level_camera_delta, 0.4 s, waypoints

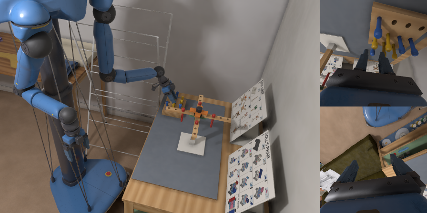R -326 1032 893, 11 99 -8, 58 0 81, 94. L 171 1084 1432, 52 85 -13, 24 0 97, 33. Base. Camera 2004, 4 63 78, 100 -7 0

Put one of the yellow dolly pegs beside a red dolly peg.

R500500500 L502525498501500501500 B500500500
